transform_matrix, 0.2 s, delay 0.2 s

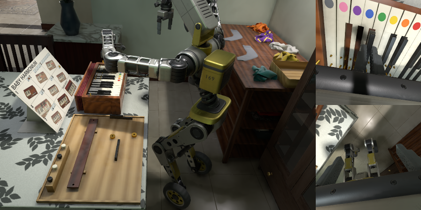R 370 -162 334, 0 0 -100, 0 -100 0, 110. L 542 160 133, 0 0 -100, -58 81 0, 9. Base. Camera -385 1056 824, 42 -68 -60, -82 -57 6
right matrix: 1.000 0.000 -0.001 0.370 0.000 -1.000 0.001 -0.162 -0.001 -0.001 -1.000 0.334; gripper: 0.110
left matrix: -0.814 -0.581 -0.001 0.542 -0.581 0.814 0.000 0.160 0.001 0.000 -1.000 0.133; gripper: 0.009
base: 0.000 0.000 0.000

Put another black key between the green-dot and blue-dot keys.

left matrix: -0.814 -0.580 -0.001 0.542 -0.580 0.814 -0.001 0.160 0.001 0.000 -1.000 0.118; gripper: 0.000
